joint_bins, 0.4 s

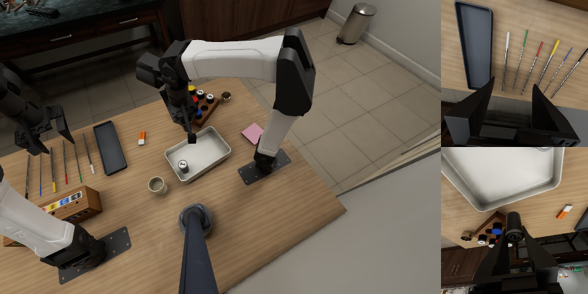R joints 44 -1 104 62 104 42, 286 -103 124, 35 -1 -94, 0 100 -1, 31. L joints 1 22 81 75 89 1, 397 293 110, 5 -1 -100, 0 100 -1, 75. Camera -102 -31 627, 43 -23 -87, -47 -88 0

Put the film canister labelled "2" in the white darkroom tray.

176 94 161 135 135 152 98 128 128 128 128 128 128 255
